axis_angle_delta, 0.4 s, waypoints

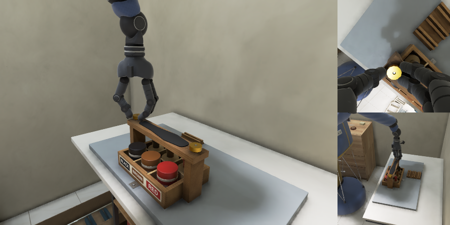R 722 -36 178, 1 1 -100, 67 -74 0, 23, tips 0 -26 176, 15 21 178, -15 19 178. Base. Camera 445 -565 376, 58 75 -31, 80 -60 3

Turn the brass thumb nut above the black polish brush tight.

position: 0.0 0.0 0.0; rotation: 0.00 0.00 -1.00 37.6; gripper: 0.4; thumb: 0.0 1.2 -0.4; index: 0.0 -1.0 -0.3; middle: 0.0 -0.9 -0.4
base: -0.1 0.0 0.0
